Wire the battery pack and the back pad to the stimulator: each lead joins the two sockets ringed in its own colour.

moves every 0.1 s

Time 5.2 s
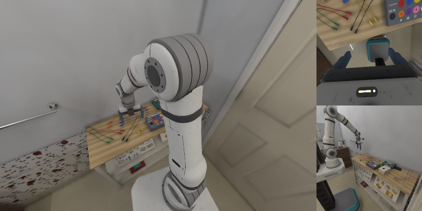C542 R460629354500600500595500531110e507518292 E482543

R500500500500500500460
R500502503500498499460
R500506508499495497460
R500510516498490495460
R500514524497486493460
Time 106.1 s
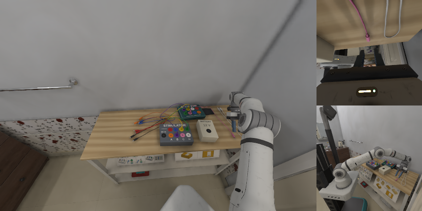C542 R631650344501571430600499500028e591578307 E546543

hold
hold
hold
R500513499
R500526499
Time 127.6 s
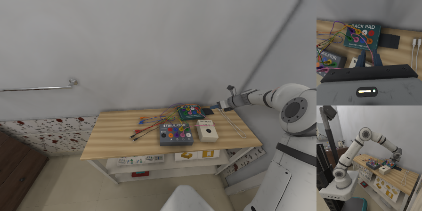C542 R594628379462579548590520540020e579537279 E546543

R509459483487512506500
R494471488487512506500
R477483492487512505500
R466491495487512505500
R458497495487512506500
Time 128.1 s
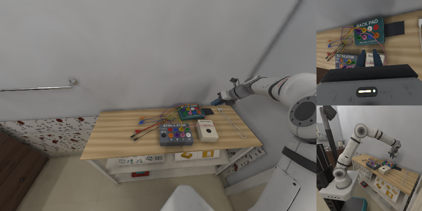C542 R589615373463585537593535513020e573531273 E546543

R454501497487512506500
R450504498487512506500
R447505498487512506500
R446506498487512505500
R445507499487512505500
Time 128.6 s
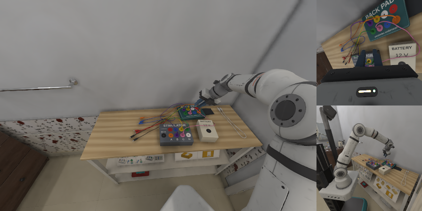C542 R560617372461589524588544480020e563530274 E546543

R444508500487512506500
R444509499487512506500
R443508499487512506500
R443509499488512506500
R443509500488512506500
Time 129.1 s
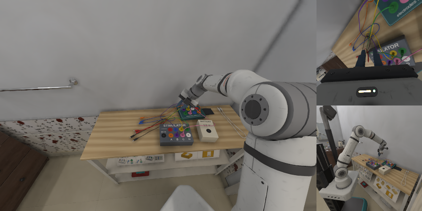C542 R534621372457589514577545455020e553532279 E546543

R444509500487512506500
R443509500487512506500
R444510500487512506500
R444510499487512506500
R445510499488512506500
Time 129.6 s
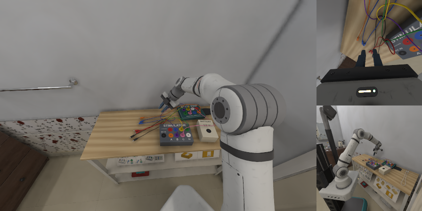C542 R501627372449586503558537427020e542537286 E546543

R447512499488512505500
R449512500487512505500
R451513500487512506500
R455515500488512506500
R462518499488512506500
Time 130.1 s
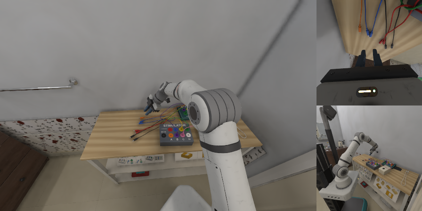C542 R478633372441581496539524411020e532545293 E546543

R469522499487512506500
R477524500487512506500
R483526500488512506500
R489525500489512505500
R494524500490510504500
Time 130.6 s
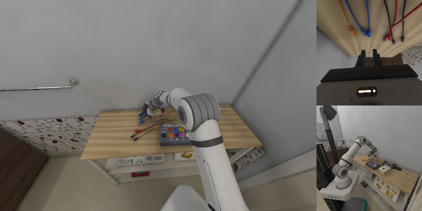C542 R466647372432573493515504401020e527554300 E546543

R498518500493507503500
R500509500
hold
hold
hold
R488514498500499500500
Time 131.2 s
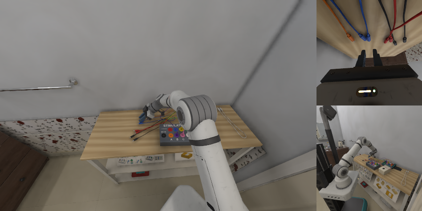C542 R465650372430571492511500401020e527557302 E546543

R477526495500498500500
R480529496
R494519499500499500500
R507509501
R512503502
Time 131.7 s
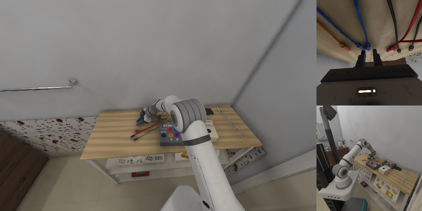C542 R460661371430571490514500401020e523564305 E546543

R516500502
R517501502
R517502502
R516502502
R511502502
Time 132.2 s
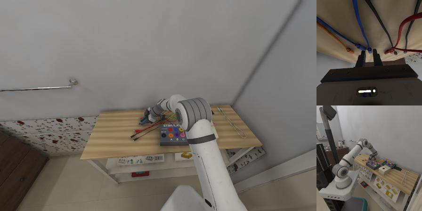C542 R468661372430571491513500401020e527563306 E546543

R503502500
R495502499
R490501498
R491502498
R496503499
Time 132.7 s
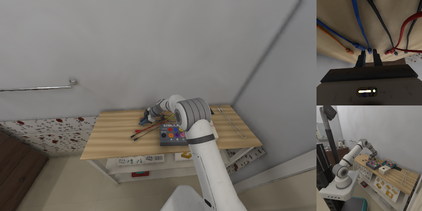C542 R466661372430571490514500401020e526564306 E546543

R500503500
hold
R500502500500500500480
hold
hold
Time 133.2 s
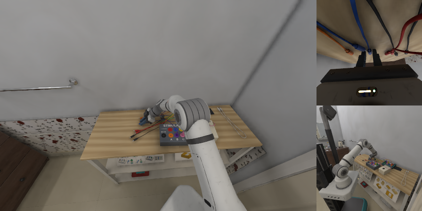C542 R466662372430571490514500401014e526564306 E546543

R500502500
hold
hold
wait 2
R500494500501499496500
R502486500503499492500
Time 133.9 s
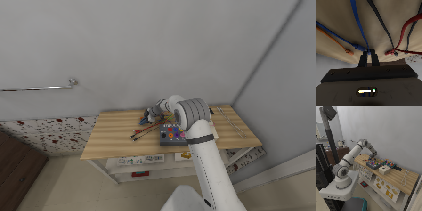C542 R466661372431572490514500401010e526563306 E546543

R504475499505498487500
R508469496506497484500
R514465495507496482500
R520465493507496481500
R524466492506496481500
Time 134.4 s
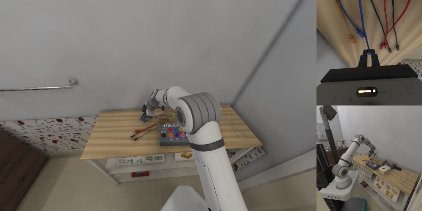C542 R472646370454589496520506402010e524549295 E546543

R527469491506496481500
R530472490506496481500
R532475488506496481500
R534478488506496481500
R536481487506496481500
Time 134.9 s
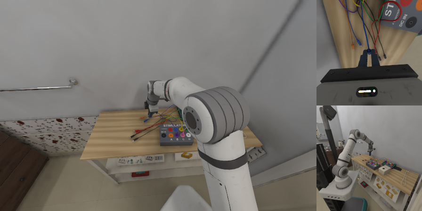C542 R487632364486599505529509405010e526537282 E546543

R537484487506496481500
R538486486506496481500
R539490486506496481500
R539493486507496481500
R540497486507496481500
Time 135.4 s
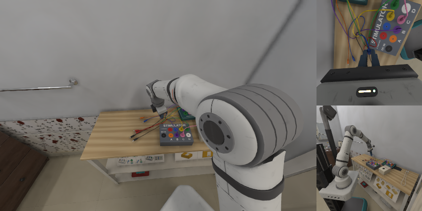C542 R507625357518597517539508408010e529529270 E546543

R540501485506496481500
R538508486506496481500
R535514487506496481500
R529521490506496481500
R521526493506496482500
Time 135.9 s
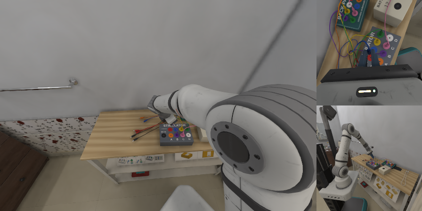C542 R526630351547583529548504412010e529526266 E546543

R512525496506497484500
R505519498505497487500
R501510499503498493500
hold
hold
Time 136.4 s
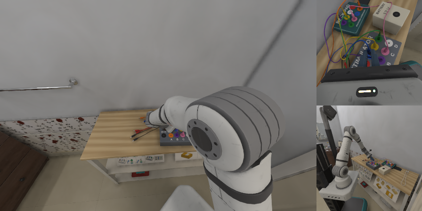C542 R529638349560571537552501415010e524530270 E546543

hold
R501507500
R501514499
R501515499
R500510500
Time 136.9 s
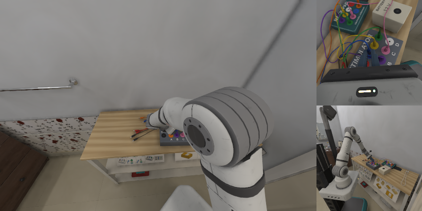C542 R529642349560571537552500414010e523532273 E546543

R501506500
R501504501
R501504500
R501504500
R501504500
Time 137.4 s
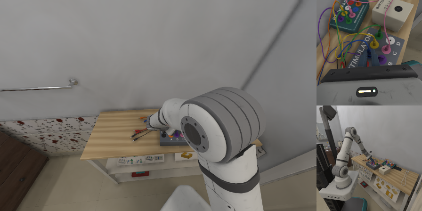C542 R529644349560571537552501415010e522533274 E546543

hold
hold
R501507500
R501511500
R501514500
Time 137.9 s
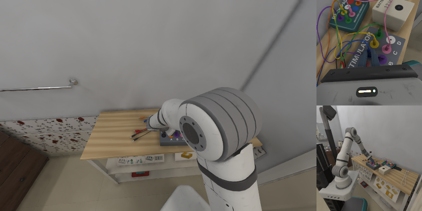C542 R529645349560571537552501415010e521533275 E546543

R501514500
R501514501
R501509500
R501507500
R501504500
